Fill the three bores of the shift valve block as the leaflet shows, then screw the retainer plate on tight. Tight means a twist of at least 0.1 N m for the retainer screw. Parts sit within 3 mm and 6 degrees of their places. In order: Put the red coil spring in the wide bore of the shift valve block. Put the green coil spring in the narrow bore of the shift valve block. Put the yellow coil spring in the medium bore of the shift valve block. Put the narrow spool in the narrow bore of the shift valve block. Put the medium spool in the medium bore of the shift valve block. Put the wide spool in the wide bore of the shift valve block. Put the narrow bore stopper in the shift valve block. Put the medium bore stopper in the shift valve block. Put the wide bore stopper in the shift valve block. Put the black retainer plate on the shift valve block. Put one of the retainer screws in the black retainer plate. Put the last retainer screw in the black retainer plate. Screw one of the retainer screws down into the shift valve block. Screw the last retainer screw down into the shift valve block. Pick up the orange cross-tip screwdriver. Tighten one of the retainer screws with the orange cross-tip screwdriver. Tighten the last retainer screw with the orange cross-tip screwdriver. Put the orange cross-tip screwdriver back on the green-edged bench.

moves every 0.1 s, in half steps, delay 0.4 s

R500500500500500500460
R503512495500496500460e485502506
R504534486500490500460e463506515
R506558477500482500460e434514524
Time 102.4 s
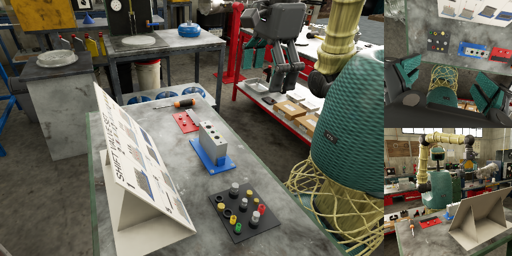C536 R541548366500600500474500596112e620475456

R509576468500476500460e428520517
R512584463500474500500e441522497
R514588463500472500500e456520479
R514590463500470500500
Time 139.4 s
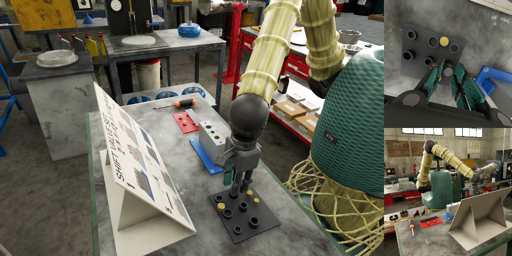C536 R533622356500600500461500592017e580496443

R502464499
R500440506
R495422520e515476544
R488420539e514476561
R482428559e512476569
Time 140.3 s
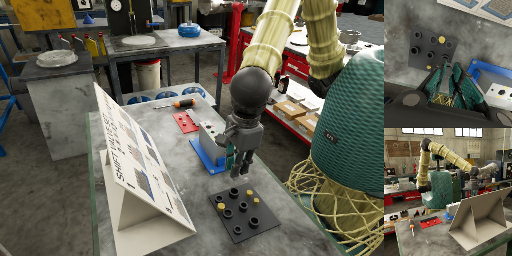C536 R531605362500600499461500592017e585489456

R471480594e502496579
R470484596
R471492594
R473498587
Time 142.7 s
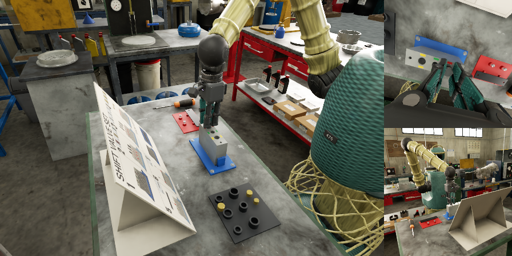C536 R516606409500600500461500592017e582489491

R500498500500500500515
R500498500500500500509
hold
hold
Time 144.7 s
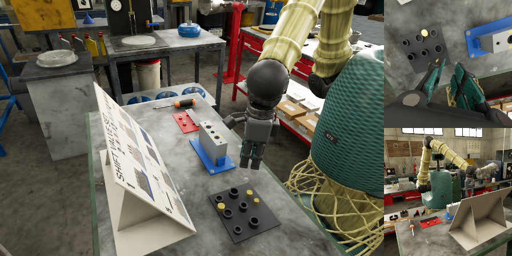C536 R545609359500600500524500597026e603484442

R507536488498512501500e492512479
R501516498
hold
R501500502
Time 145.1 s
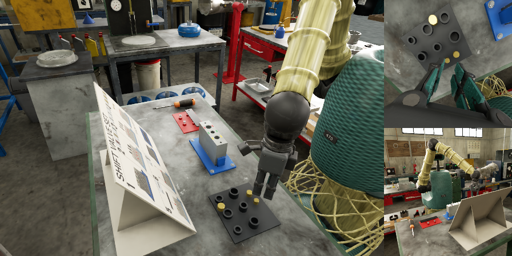C536 R551620348500600500544500590026e596490434

hold
hold
R500514500
R499530498e477514494
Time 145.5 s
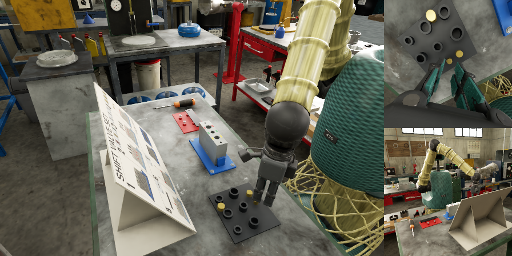C536 R551622348500600500545500589026e595491433

R499534498e468518499
R500528500e473516502
R502514501e485508500
R502504499
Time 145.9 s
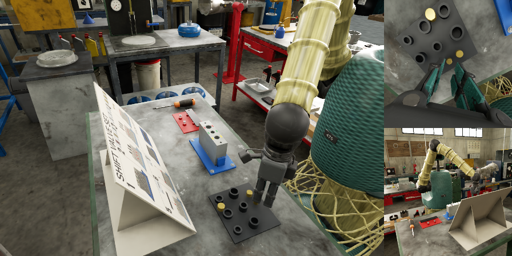C536 R552625347500600500545500589026e594492432

hold
hold
R500500500500500500484
hold
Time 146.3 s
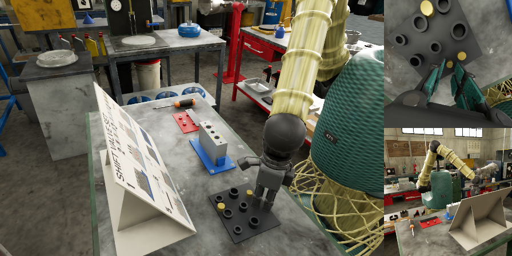C536 R552629347500600500545500589026e590494432

hold
hold
R499496502
R496480507500500500496
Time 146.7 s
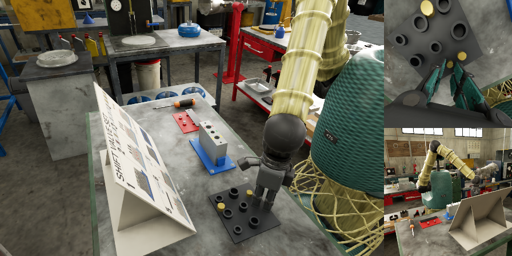C536 R552629347500600500545500589013e590494432

R491460519500498500500
R480448539500494500500
R469446559500490500500e490478574
R463448571500490500500e485482584
R460452576502490499500
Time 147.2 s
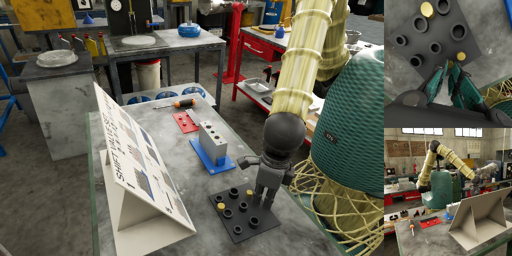C536 R551627348500600500545500589013e591492435

R460452576502490499500
R460452576502490499500
R459456579502490499500e491492584
R459458579500490500500
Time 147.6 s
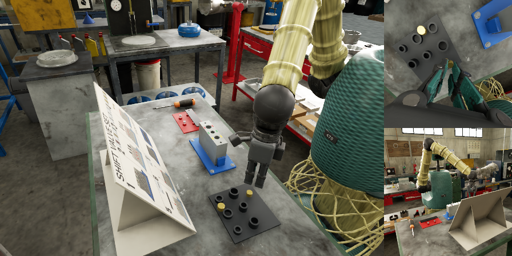C536 R544615362500600499539501592013e589488452

R457462581500490500500
R459466581502488499500
R460480576502490499500e489504570
R462496569502492499500e486508560
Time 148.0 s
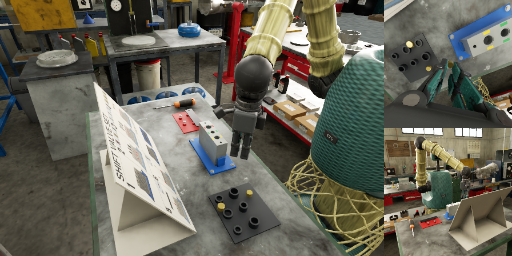C536 R535606378500600499532501595013e587486471

R472516548500492500500e485510536
R486528525e487510512
R496520507502498501500e492504500
hold
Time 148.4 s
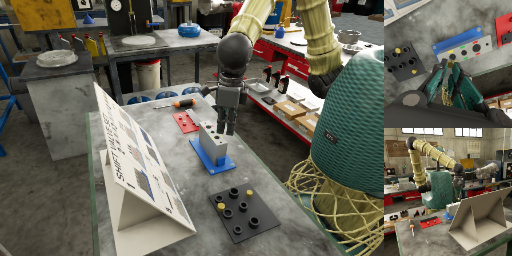C536 R526600396501600499525501597013e585487486

R502500499
R502500499
hold
R502504499
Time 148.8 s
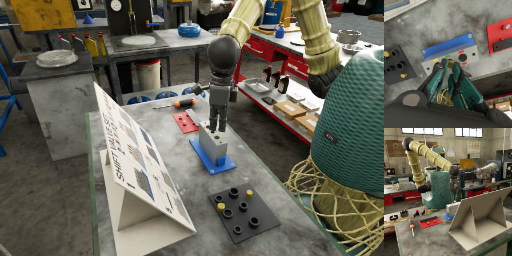C536 R523604401500600500521500598013e583488488

R502508499
R502512499
R499512498
R500510500
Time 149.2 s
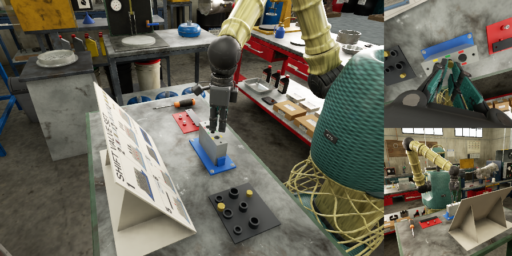C536 R523604401500600500522500598013e583488488

R500506500
R500504500
hold
hold
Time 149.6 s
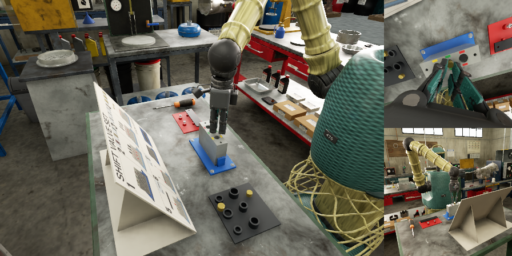C536 R523607401500600500522500598013e582488487

hold
R500498500500500500516
hold
hold
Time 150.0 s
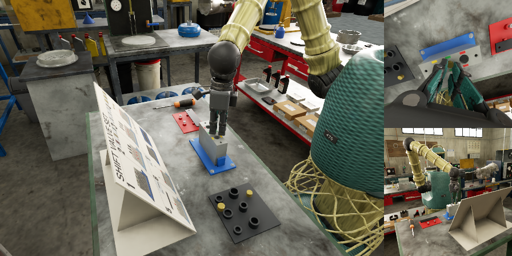C536 R523607401500600500522500598013e582488487

hold
R502496499
R500486500
R504476493
R509470481500496500500
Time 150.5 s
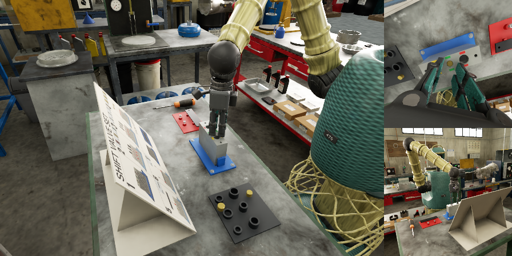C536 R523607401500600500522500598029e582488487

R519476459500494500500
R529490435500494500500e501498460
R537506420500494500500e496502445
R540516415500492500500e496504437
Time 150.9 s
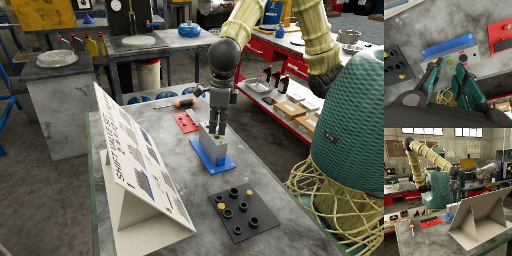C536 R524604400500600500521500598029e584487487

R540522415500492500500e495506433
R538526418500492500500e494508431
R538532418500492500500e494512429
R537538420498492501500e492514429
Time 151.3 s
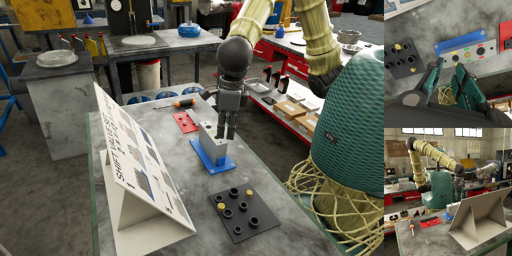C536 R530602386500600500516500599029e584487475

R534548430498492501500e489518434
R529554442498492501500e488522439
R519552457498494501500e488522451
R510544476498494501500e487518469
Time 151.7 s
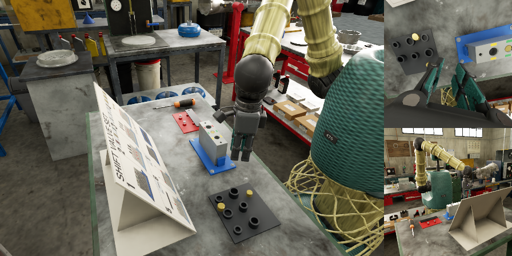C536 R539609368500600501510499599029e583490459

R504530493e489510484
R502514499
R500502500
hold
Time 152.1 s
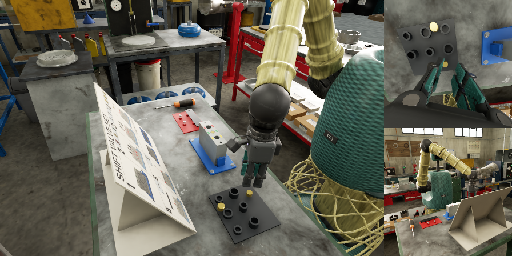C536 R544620356500600500505500600029e580494448

hold
R500514500
R500528500
R500534500
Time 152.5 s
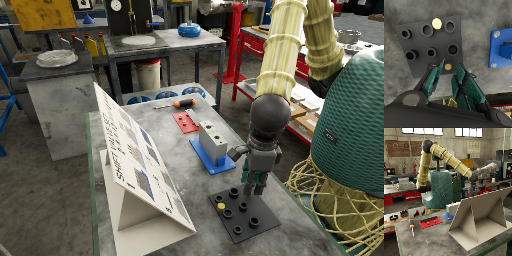C536 R545623356500600499504501600029e580494448

R502528499
R502514499
R502504499
hold
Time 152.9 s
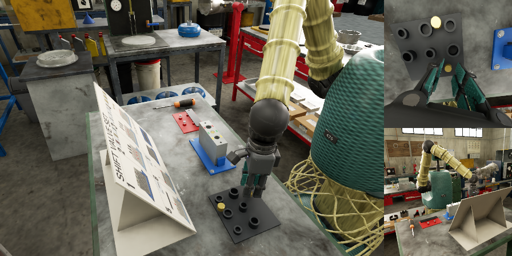C536 R544627356500600499504501600029e579496445

hold
R500500500500500500480
hold
hold
hold
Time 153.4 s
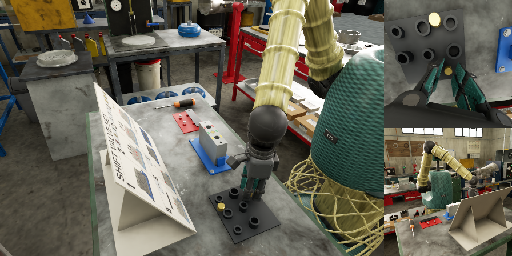C536 R545629356500600499504501600029e578496444

R500494500
R497474505500500500496
R493448512e508484533
R484430532e507480558
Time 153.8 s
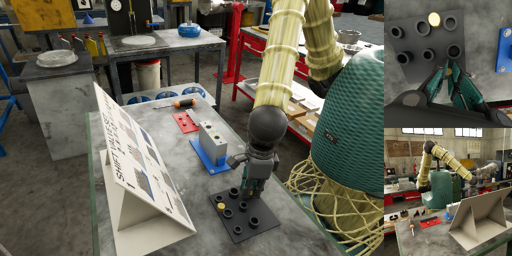C536 R545629356500600499504501600013e578496444

R472424552
R460430570
R455440580
R452450585e496490587
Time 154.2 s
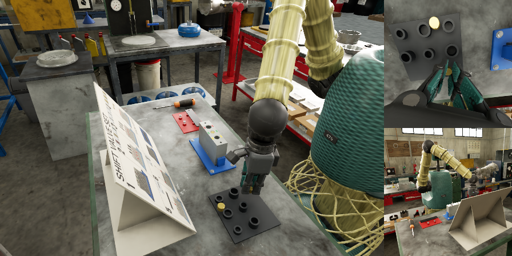C536 R543622358499600499504501600013e580493452

R451454587502500499500e494496585
R451464587
R453478582
R466500560502500499500
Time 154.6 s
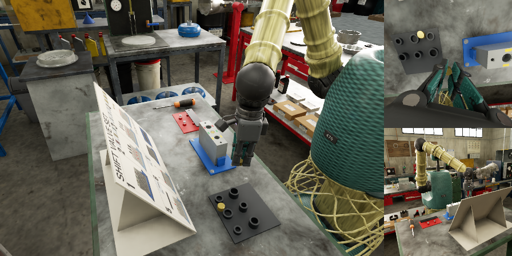C536 R535608373499600499504501600013e581490470

R477518536
R488518516
hold
hold
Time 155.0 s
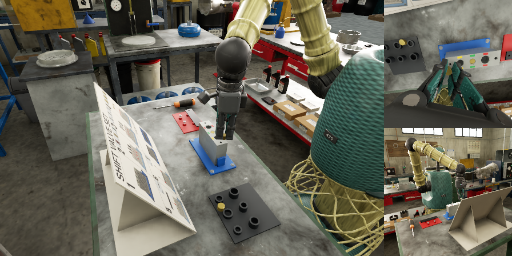C536 R525601391500600499504501600013e580490485

hold
R499506498
R501510498e492506502
R502512499
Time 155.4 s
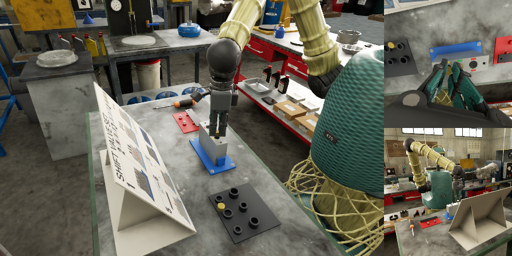C536 R522604395500600500504500600013e579490485

R500512500
R500510500
R500508500
R500504500
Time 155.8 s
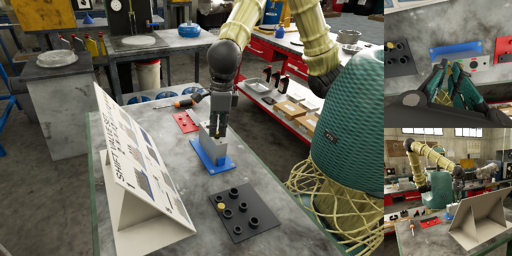C536 R522605394500600500504500600013e578491485

hold
hold
R500500500500500500519
hold
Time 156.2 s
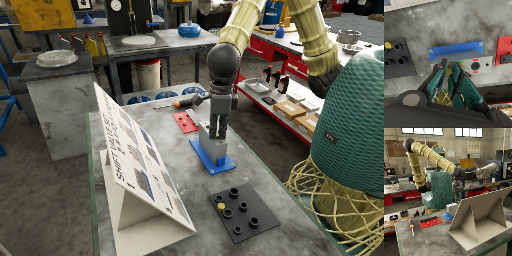C536 R522607395500600500504500600013e577491485

hold
hold
Re490506509
R502500499e473520529
Re460532541
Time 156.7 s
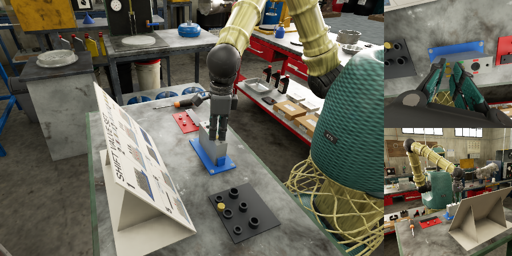C536 R522607395500600500504500600032e577491485

R500500500e455538545
Re454542543
Re456544540
Re455546538
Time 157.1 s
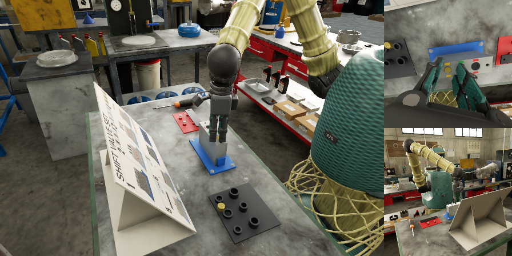C536 R523607395500600500504500600032e572495490

Re455548538
Re456552536
Re457554531
R500496500e466544525
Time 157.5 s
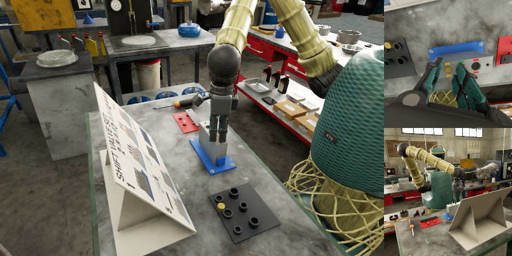C536 R522607395500600500504500600032e563504499

R500488500e484522515
R502478491501502502500e501498498
R500472473500510508500e513478473
R497478449501518512500e517466445
